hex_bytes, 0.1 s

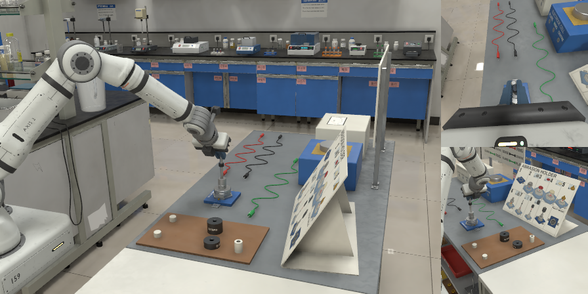R -18 516 1447, 28 72 64, 92 -1 -39, 9. Base. Camera 677, -1 32 95, 100 4 0

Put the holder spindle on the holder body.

7DD80581C800800800FFF800800800
